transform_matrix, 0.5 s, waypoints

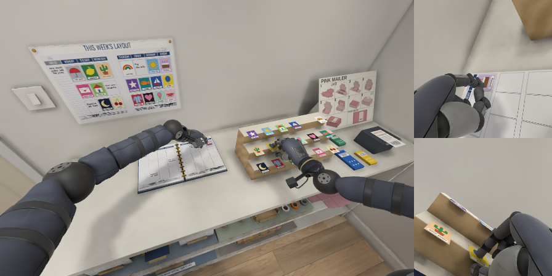R 554 -365 118, 70 11 -70, 69 11 71, 2, tips 15 34 124, 16 58 126, 7 43 74, -10 40 66, -21 39 59. L 667 -48 50, 3 -3 -100, -74 67 -4, 0, tips 33 -78 95, 29 -110 122, 6 -41 64, -10 -37 59, -22 -38 54. Base. Head -9 42. Camera 132 -13 605, 73 -11 -67, -15 -99 0
right matrix: -0.156 0.694 0.703 0.554 0.988 0.112 0.108 -0.365 -0.004 0.711 -0.703 0.118; gripper: 0.002; thumb: 0.015 0.034 0.124; index: 0.016 0.058 0.126; middle: 0.007 0.043 0.074; ring: -0.010 0.040 0.066; little: -0.021 0.039 0.059
left matrix: -0.668 -0.743 0.030 0.667 -0.744 0.668 -0.026 -0.048 0.000 -0.040 -0.999 0.050; gripper: 0.000; thumb: 0.033 -0.078 0.095; index: 0.029 -0.110 0.122; middle: 0.006 -0.041 0.064; ring: -0.010 -0.037 0.059; little: -0.022 -0.038 0.054
base: 0.000 0.000 0.000
head: -0.155 0.735

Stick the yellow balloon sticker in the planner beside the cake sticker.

right matrix: -0.155 0.695 0.702 0.549 0.988 0.111 0.108 -0.367 -0.003 0.710 -0.704 0.121; gripper: 0.000; thumb: 0.015 0.041 0.124; index: 0.016 0.057 0.126; middle: 0.007 0.043 0.073; little: -0.021 0.039 0.058
left matrix: -0.669 -0.743 0.026 0.659 -0.743 0.669 -0.026 -0.037 0.002 -0.037 -0.999 0.049; thumb: 0.032 -0.078 0.095; little: -0.022 -0.038 0.055
